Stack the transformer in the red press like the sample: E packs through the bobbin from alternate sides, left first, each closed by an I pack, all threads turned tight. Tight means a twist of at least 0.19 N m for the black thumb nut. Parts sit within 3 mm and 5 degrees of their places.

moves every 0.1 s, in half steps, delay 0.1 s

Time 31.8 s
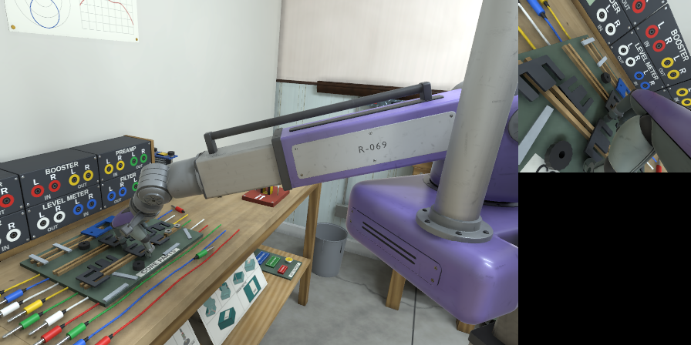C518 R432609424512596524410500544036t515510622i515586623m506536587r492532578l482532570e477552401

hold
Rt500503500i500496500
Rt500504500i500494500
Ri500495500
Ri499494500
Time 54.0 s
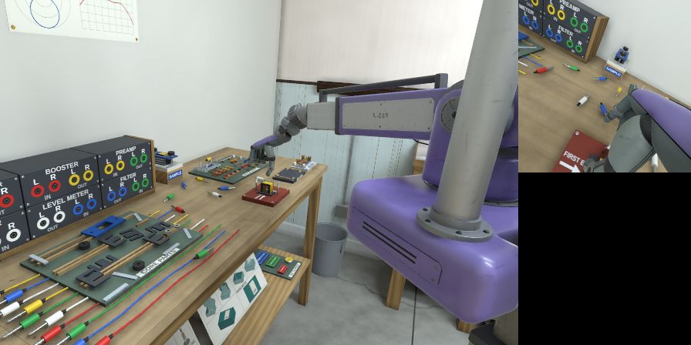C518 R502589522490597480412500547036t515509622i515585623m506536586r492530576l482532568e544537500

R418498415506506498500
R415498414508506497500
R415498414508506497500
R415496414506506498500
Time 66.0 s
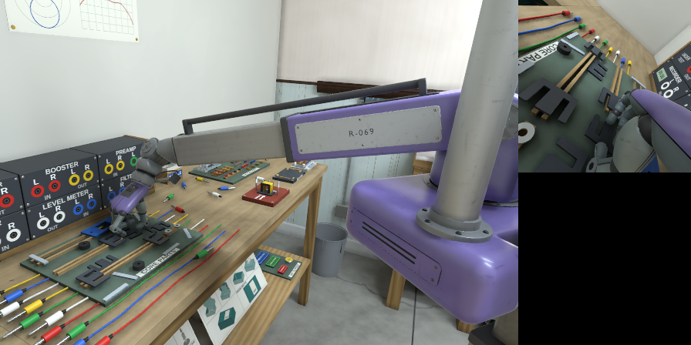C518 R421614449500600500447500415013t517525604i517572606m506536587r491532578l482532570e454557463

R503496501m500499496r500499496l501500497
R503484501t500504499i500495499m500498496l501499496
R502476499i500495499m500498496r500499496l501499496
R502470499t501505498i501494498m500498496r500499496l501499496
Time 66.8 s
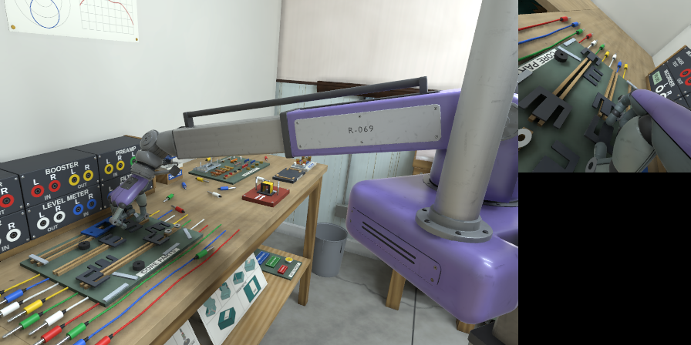C518 R421608449500600500447500415011t518525604i517570605m506533579r492530571l483531563e454552463

Ri502490496m501499496r500499496l501500497
Rm500500496r500499496l501500497
hold
R505498496498502501500m500500497r500500497l500500499
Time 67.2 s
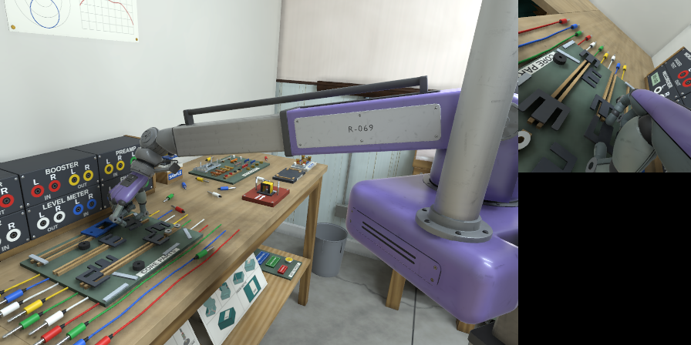C518 R421607449500600500447500415011t518525605i518570605m507532573r492528566l483531558e454551463

R514496480498510501500
R526496461497520497500
R541498436496532495500
R550498420494542494500
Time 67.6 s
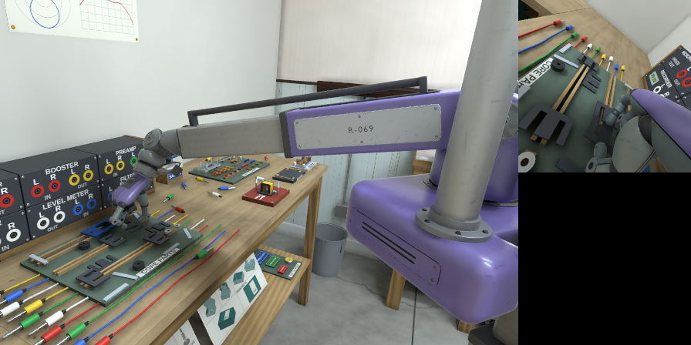C518 R423606444501600498439500421011t518525605i518570605m507532571r492528565l483531557e458551460

R554498414492544495500m500501499r500501498
R548500423492540495500
R537508444492528496500
R522516466496516499500
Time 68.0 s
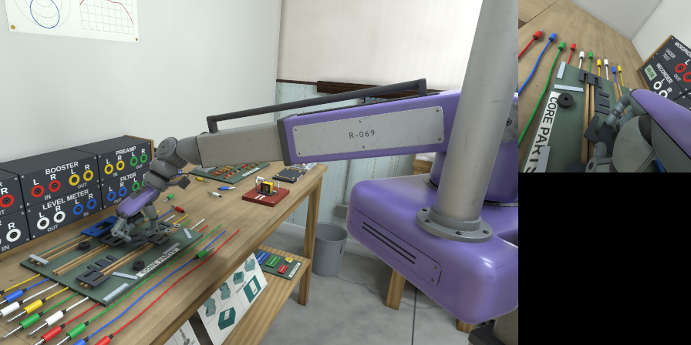C518 R433607428504600492419499441011t518525605i518570605m507533570r492529564l483531557e472551443

R510520486498506501500
R502518495500502500500t500507498i501493497
R502512499t500502499i500497499r500500499
Rt500499500i500501500r500499500
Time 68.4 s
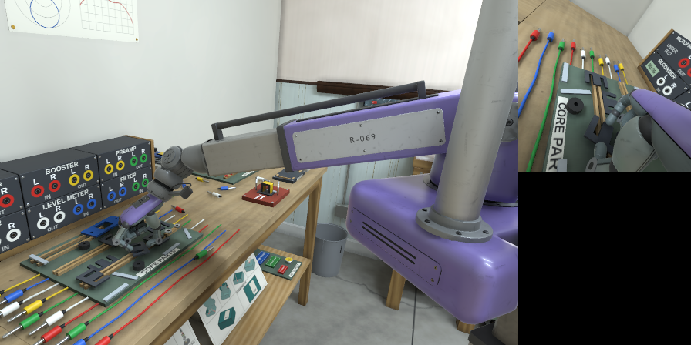C518 R434611425504600491417498445011t518525605i518570605m507533570r492529564l483531557e476554439

R503498501r499500500
Rt500499500i500502500r500501500
Rt499497501i499504500m500501506r500500503l500500502
Rt499495501i499506500m500502509r500499505l500501509
Ri499504500m499502509r499501509l500501507
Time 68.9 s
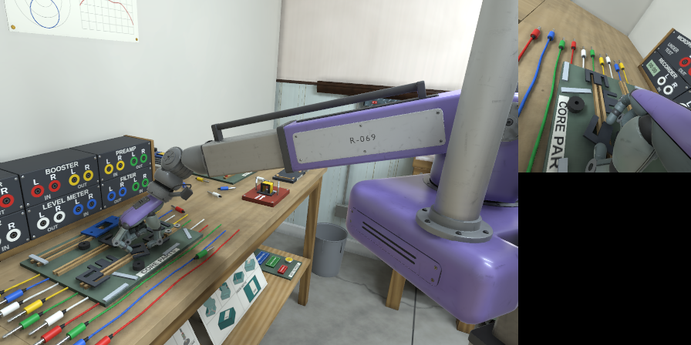C518 R434611425504600491417498445014t517523605i517573605m507533571r493529565l483531558e476555439

Rm499502508l500500504
Rm499502507l500500505
Rm500501506r500502504l500501506
Rm500501503r500501503l500501502
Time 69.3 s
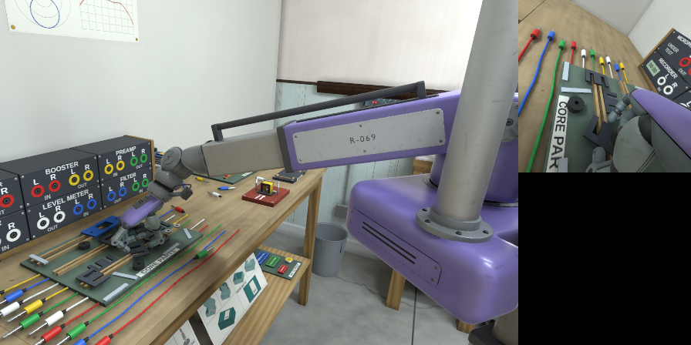C518 R434611425504600491417498445021t517519606i516576605m506535583r492530574l482531565e476555439

Rm500501502r500501502l500501502
Rl500501502
Rm500500501
hold
Rl500500501
hold
R502490499
R502476499
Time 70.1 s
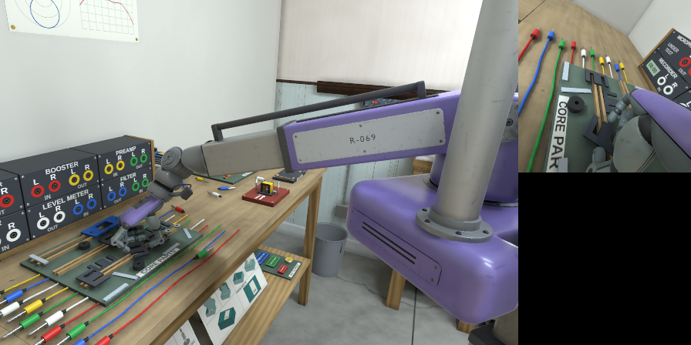C518 R434611425504600491417498445022t517519606i516577606m506536587r492531578l482532570e476555439

R502468499
R502468499
R503474501
hold
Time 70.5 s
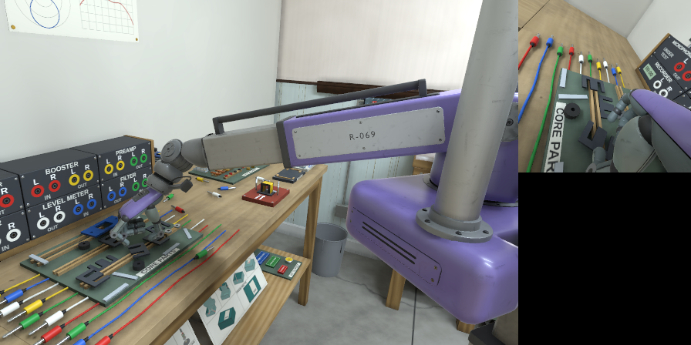C518 R434606425504600491417498445022t517519606i516577606m506536587r492531578l482532570e476551439

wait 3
R502498499
Rt500499501i500501502
Rt501496505i499507508
Rt502486513i498517513
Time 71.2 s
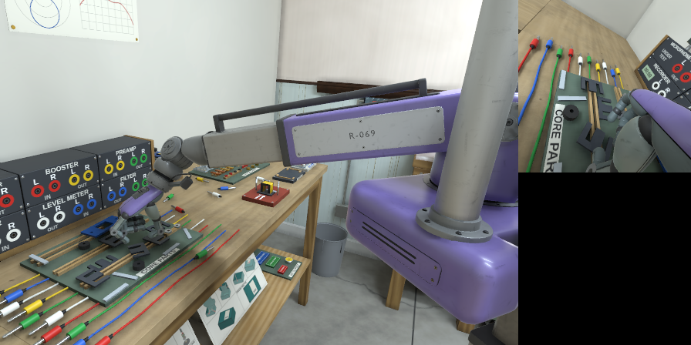C518 R434605425504600491417498445023t517519606i516578607m506536587r492531578l482532570e477549439

Rt499478514i499521510
Rt497477510i501515505
Rt499486503i501507501
Rt501493500i501505499
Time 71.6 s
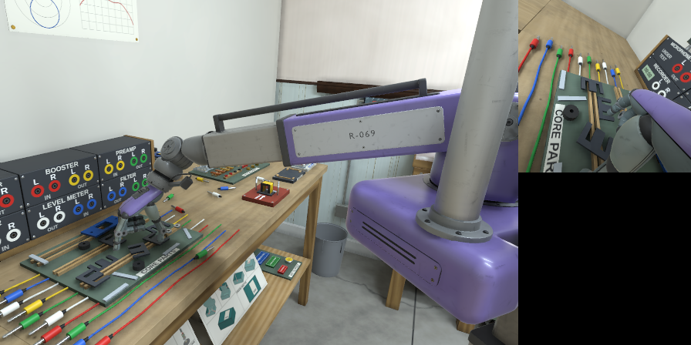C518 R434605425504600491417498445058t516494622i515600619m506536587r492531578l482532570e477549439

Rt501497500i500503499
Rt498498500
R500496500499510498500t498505500i500498501
R501494502497524497500t499509500i500494502
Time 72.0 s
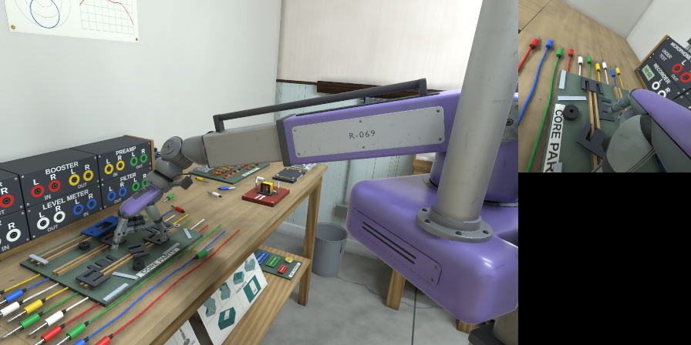C518 R434605425504600491417498445064t516490622i516603619m506536587r492531578l482532570e477549439

R501492502495540498500t500511500i500492502
R503494503492552496500t500511500i500491502
R503496503490562497500t500511500i500493502
R503498503490564497500t500504500
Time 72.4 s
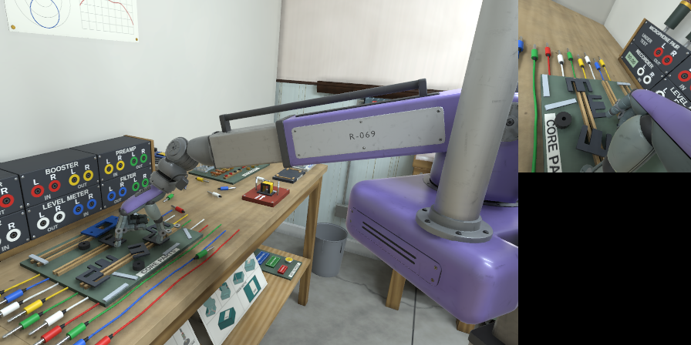C518 R434604425503599486404499471046t515504622i516593621m506536587r492531578l482532570e480548436

R503498503491564499500t499501500i499495501
R505498502490562502500t499500500i499497500
R505498502490564502500t500501500i500496501
R505498502490564502500t500502500
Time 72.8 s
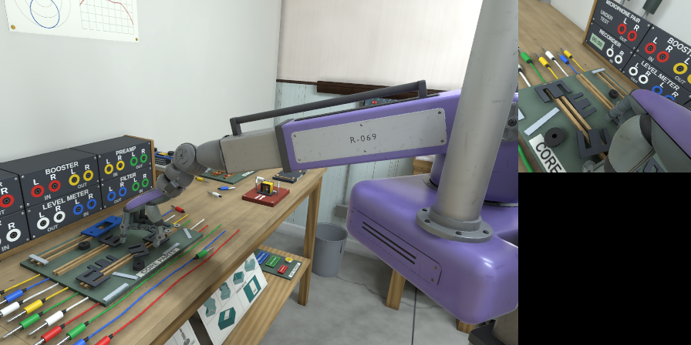C518 R434604425496598479401499514040t515507622i515588622m506536587r492531578l482532570e487549429

R503498501491564503500t500502500i500498500
R504498501491564503500
R504498501491564505500
R504498501491564505500
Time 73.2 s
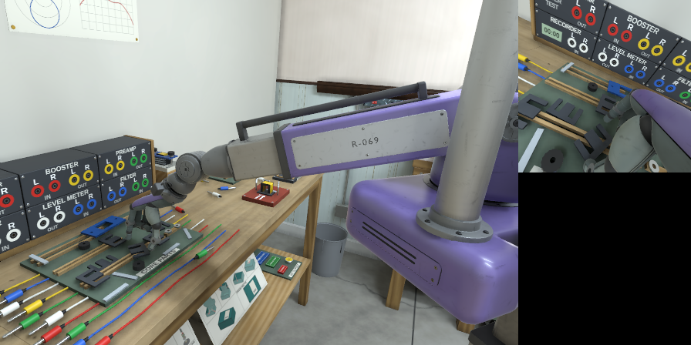C518 R435604426484596476417500555036t515509622i515585622m506536587r492531578l482532570e491549420

R504498501494556506500
R504498501496546506500
R503498501497530503500
R503498501498516501500
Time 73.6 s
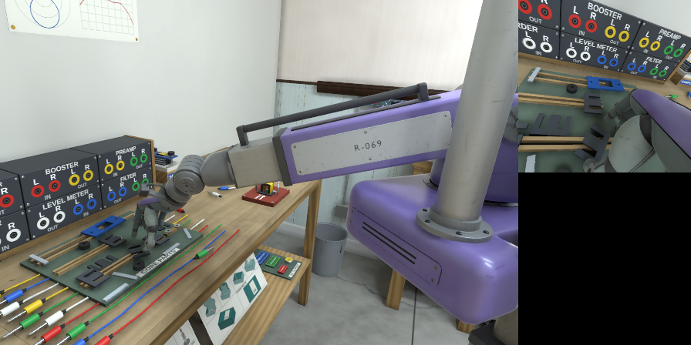C518 R435604426472594480441500581036t515509622i515585622m506536587r492531578l482532570e492550411

hold
hold
hold
R502512499
R502524499
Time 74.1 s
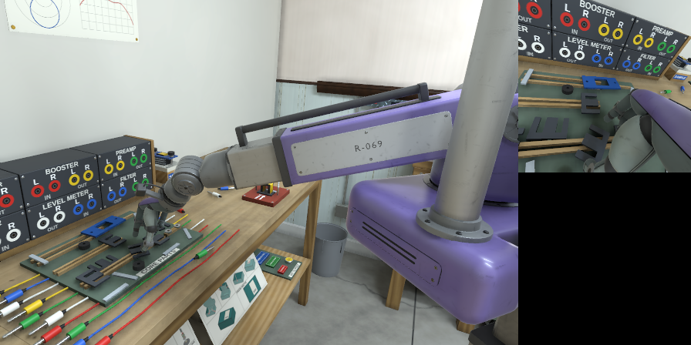C518 R435604426472594481444500583036t515509622i515585622m506536587r492531578l482532570e491550410

R502528499
R503522501
R504514501
hold
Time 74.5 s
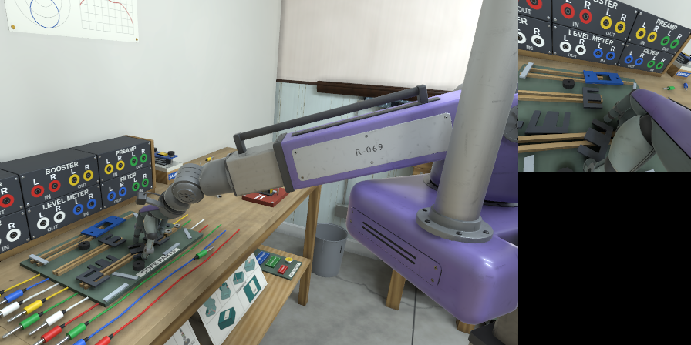C518 R435608426472594481444500583036t515509622i515585622m506536587r492531578l482532570e491554410

hold
Rt500498500i500493501
Rt500502500i500489501
Ri500492500
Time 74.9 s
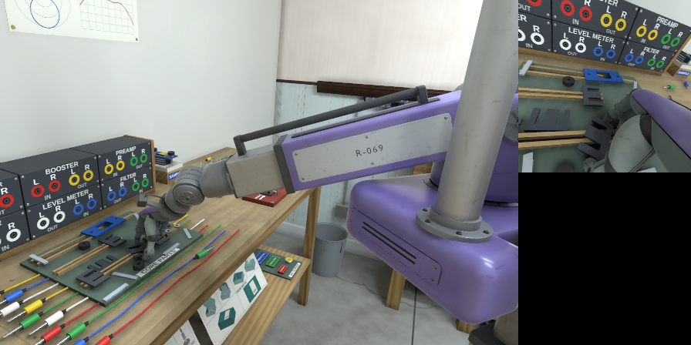C518 R435609426472594481444500583034t515510622i515582623m506536587r492531578l482532570e491555410

Rt499500500i500504500
Rt500504500i500501500m500500499r500500499l501500500
Rt500508499i501494500m500498496r500499496l501499496
R500496500t500509499i500490500l502499496
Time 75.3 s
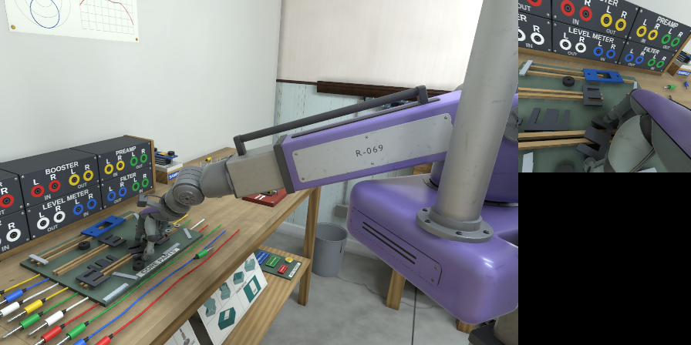C518 R435609426472594481444500583033t516511622i515581623m506536586r492531578l482532570e491555410

R500482500t500508499m500498496r500499496l502499496
R500468500t500509499i500491499m500498496r500499496l502500496
R503460501i501491500m500498496r500499496l501499496
R503464501t500508499m500499496r500499496l501499496
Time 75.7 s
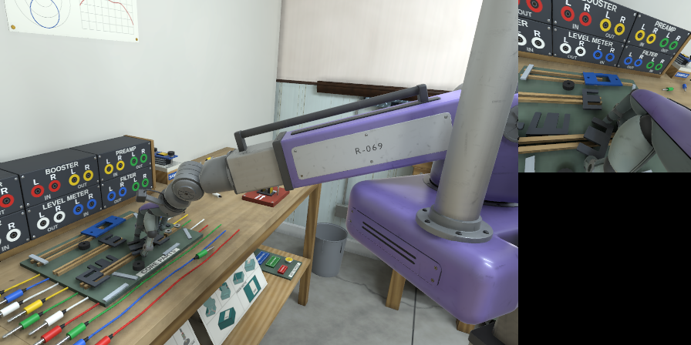C518 R435606426472594481444500583029t515513622i515580623m506533581r492530573l484531564e491552410

R503476501m501499496r500499496l500499496
Ri501490500m501499496r500499496
Rm500499496r500499496
Rm500499496r500499496l500501499
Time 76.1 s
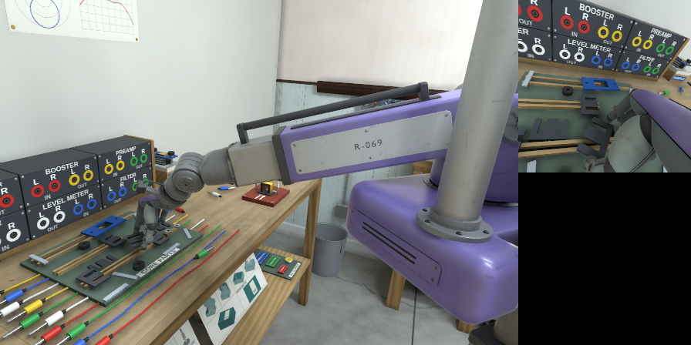C518 R435602426472594481444500583028t515513622i515580623m507532575r492528568l483530559e492548410

hold
R500484500m500500498r500500497l500501499
R503462501
R511438513t501508499m500501498r500501498
R525422533500496500500
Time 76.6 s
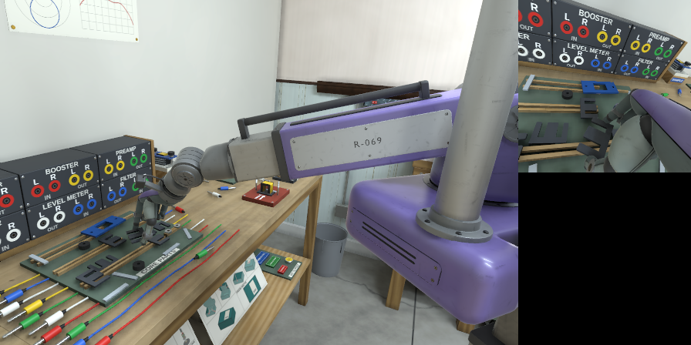C518 R435598426472594481444500583028t515513622i515580623m507531572r492528565l483531557e492546410

R540430558500494500500
R555458580499490503500
R566484593499488503500
R568496599498486501500
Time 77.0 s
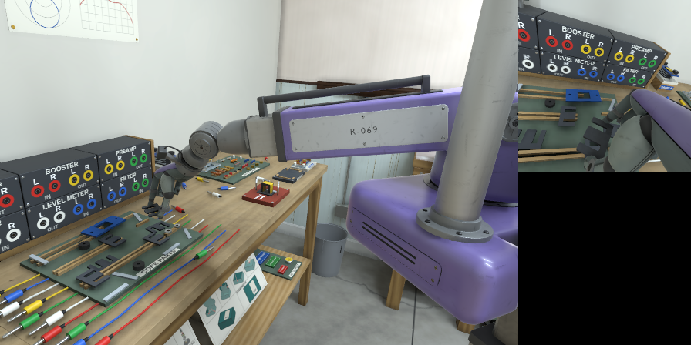C518 R444587438472594479440500580028t516513622i515580623m507532570r492529565l483531557e499536418

R568498599500488500500
R569500601500488500500
R570500598500488500500
R570498598500486500500
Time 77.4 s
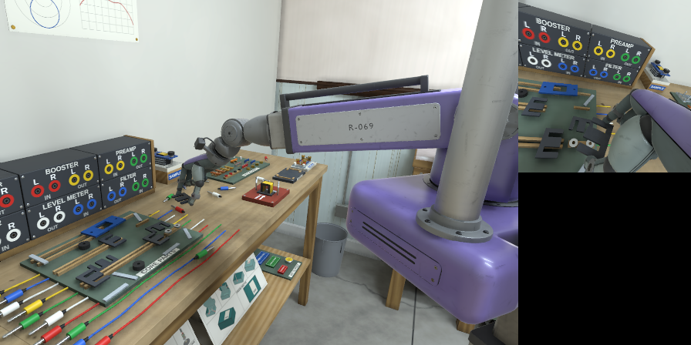C518 R457587457474593476433501575028t516513622i515580623m507532570r492529565l483531557e512536436

R570498598500486500500
R570498600500488500500
R568500599500488500500
R567498597502488499500
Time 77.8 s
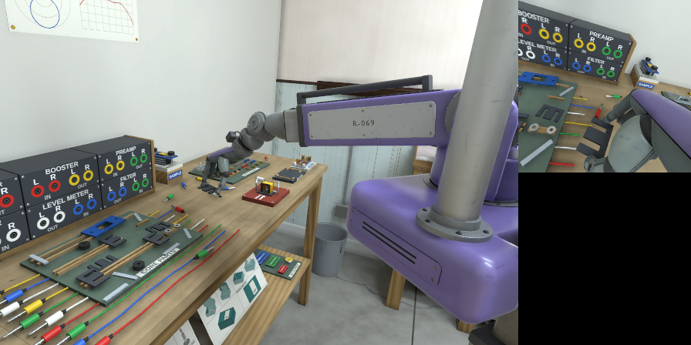C518 R472587476476593473427501568028t516513622i515580623m507532570r492529565l483531557e523536454

R568498599502486499500
R570498598500488500500
R570500598500488500500
R570498598500488500500
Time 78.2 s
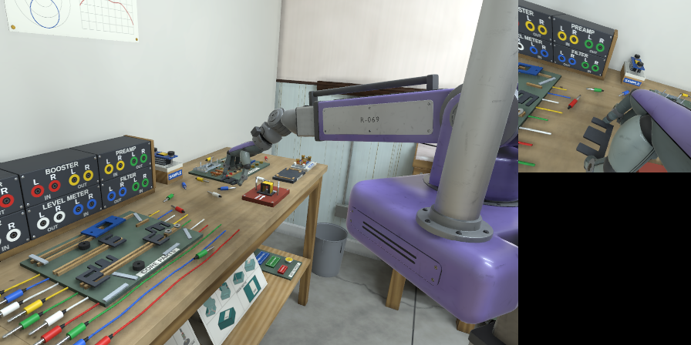C518 R485587495478593471421501562028t516513622i515580623m507532570r492529565l483531557e534536473

R570498598499486498500
R568498599499486498500
R567500597500488500500
R567498597500488500500
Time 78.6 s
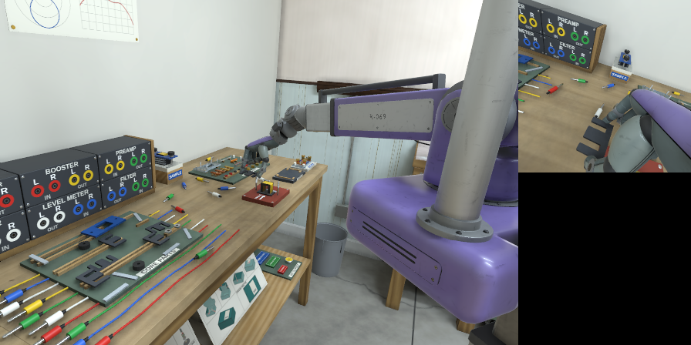C518 R499587514481593468416501554028t516513622i515580623m507532570r492529565l483531557e544537493

R569500596500488500500
R569504596499488498500
R560520583500490500500
R544540563500492500500
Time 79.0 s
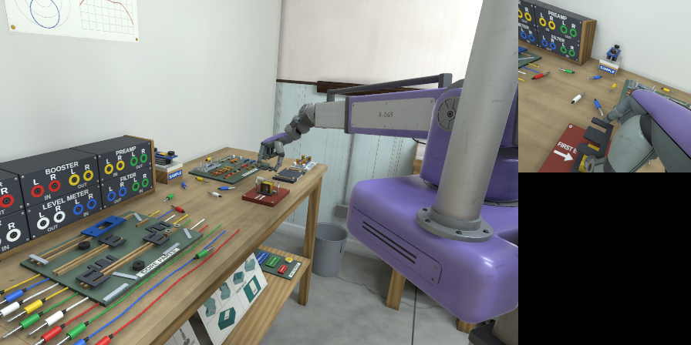C518 R513588533484593466412501547028t516513622i515580623m507532570r492529565l483531557e554538514

R526558537500494500500
R512570517
R506570504
R502558499
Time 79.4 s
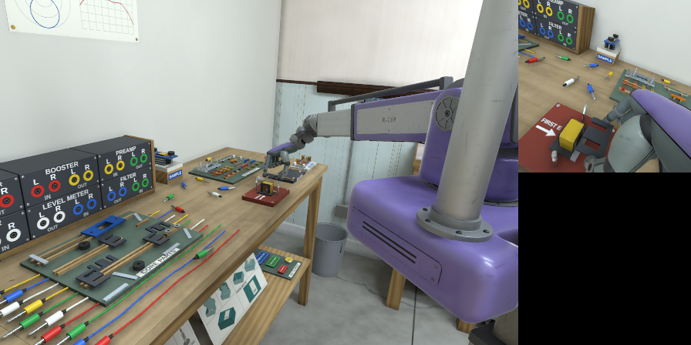C518 R518600540484592465410501544028t516513622i515580623m507532570r492529565l483531557e559547524

R501538497
R501518497
hold
hold
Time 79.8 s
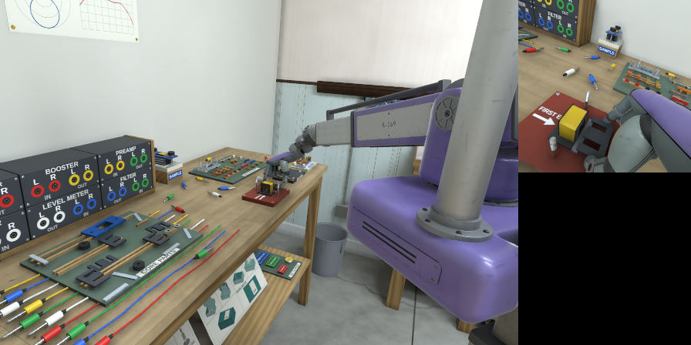C518 R518607540485593465410501544028t516513622i515580623m507532570r492529565l483531557e559555525

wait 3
R501500496
R497502492498498501500
R496502489
R495500487
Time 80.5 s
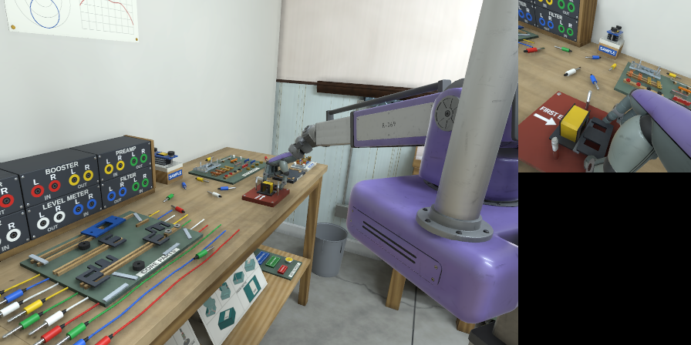C518 R517607539485592465410501543028t516513622i515580623m507532570r492529565l483531557e559555524

R497498486
R497498486
R495498487
R495498487
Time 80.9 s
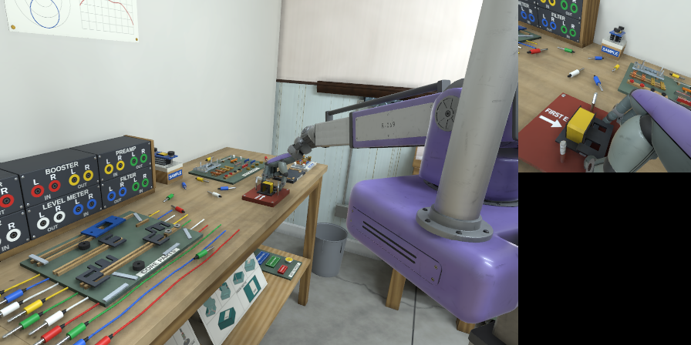C518 R516608536485592465410502543028t516513622i515580623m507532570r492529565l483531557e558555522

R495498487
R497498486
R498498488
R498496488
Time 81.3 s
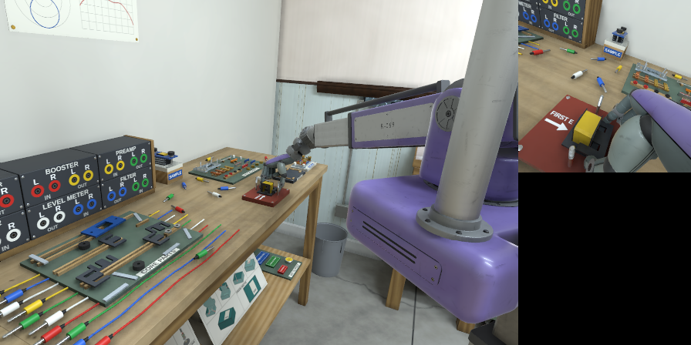C518 R515608534485592465410502543028t516513622i515580623m507532570r492529565l483531557e557555520

R498498488
R498498488
R498502490
R497502492t501505500i500494500
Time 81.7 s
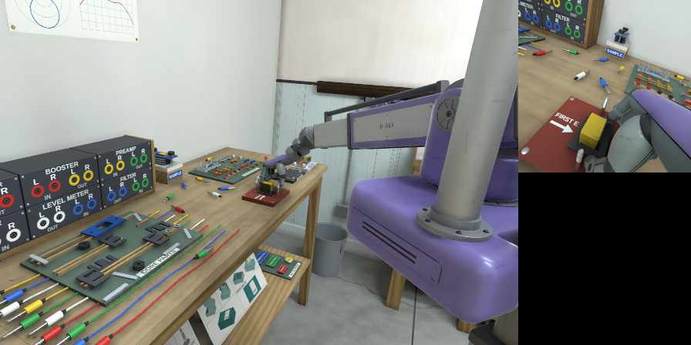C518 R514608532485592465410502543028t516513622i515580623m507532570r492529565l483531557e556555518

Rt500501500i500499500
Rt500499500i500501500r500500501
R502500499r500500501
Rt499499500i500501500r500500499
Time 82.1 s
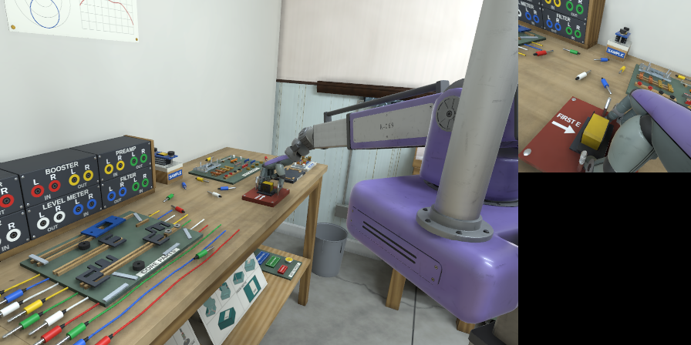C518 R514608531485592465410502543030t516512622i515582623m507532570r493529565l483531557e556555517

Rt499498500r500500499
Ri500501500
Rt499497500
hold
Ri500499500
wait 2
R503490501
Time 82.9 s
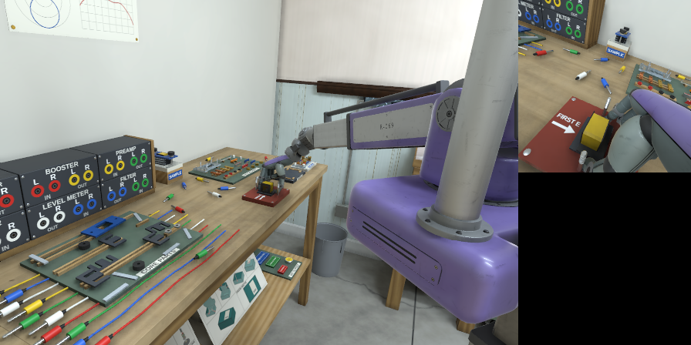C518 R514608532485592465410502543032t516510622i515582623m507532570r493529565l483531557e556555518

R504476505t498499500
R506456506t499500500
R506440504i500502500m500501508r499501506l500500506
R496422495m500502509r499501507l500500505
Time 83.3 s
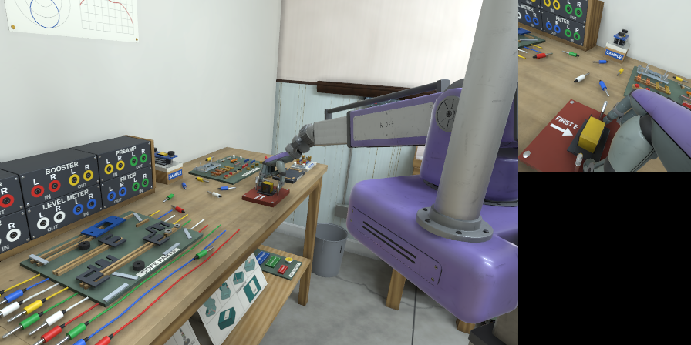C518 R514604532485592465410502543033t515509622i515582623m507532570r493529565l483531557e556552518

R481408482i500502500m500502509r499501504l500501509
R456422456m499503509r500501503l500501505
R436454434502500499500i500501500r500501503l499501505
R419482419m499502505r500501503l499501504
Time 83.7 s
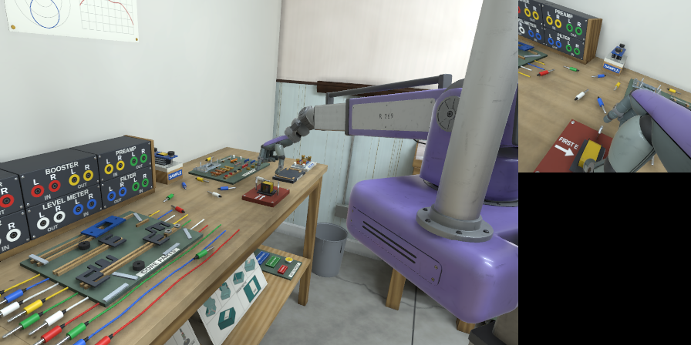C518 R510589529485592465410502543035t515509622i515585623m507534582r492530573l482531565e553539515

R416494416502500499500m500501502r499501503l500501502
R415498414l500501502
R416498416503500501500r500500502
R416498416503500501500
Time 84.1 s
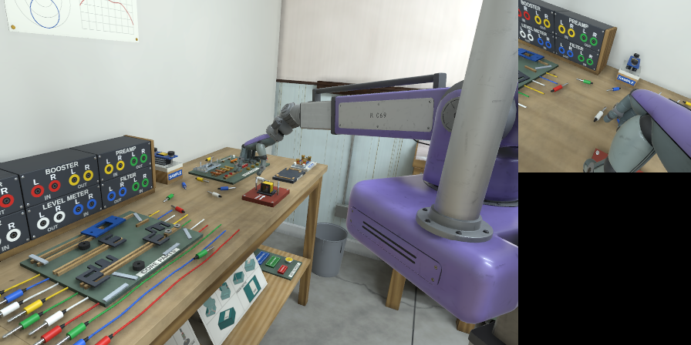C518 R494587514486593466410502543036t515509622i515585623m506536586r491531576l482532568e539536500

R416498416503500501500l501500501
R416498416l501500502
R416498416503500501500l501500501
R416496416l500500501
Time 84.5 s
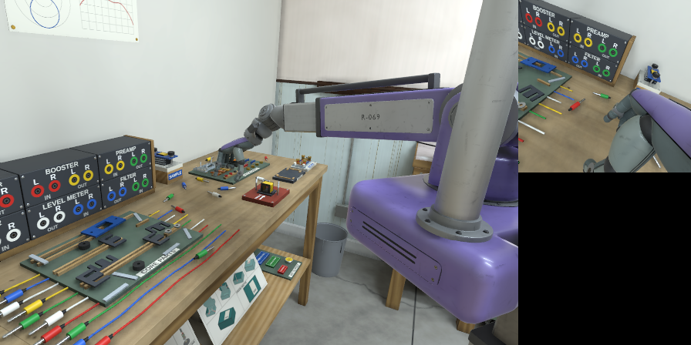C518 R476587497486594468410502543036t515509622i515585623m506536586r491531578l482532570e525536485

R418496415502500499500
R416496416502500499500
R417498418503500501500
R417498418503500501500
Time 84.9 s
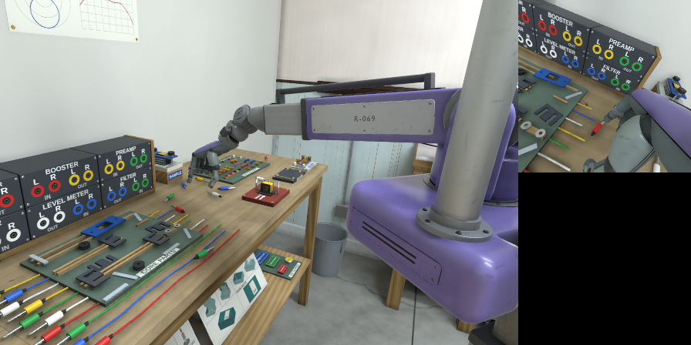C518 R459586481487594469410502543036t515509622i515585623m506536586r492531578l482532570e510536471

R419498417503500501500
R416496416
R419498417503500501500
R417498418
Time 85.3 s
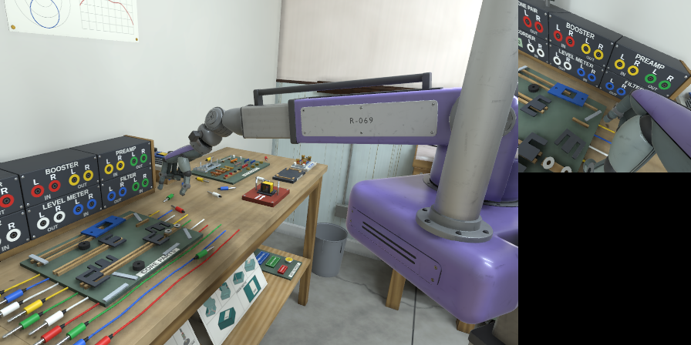C518 R441586465487595471410501543036t515509622i515585623m506536586r492531578l482532570e495536457

R416498416502500499500
R416496416502500499500
R416496416
R417498418503500501500
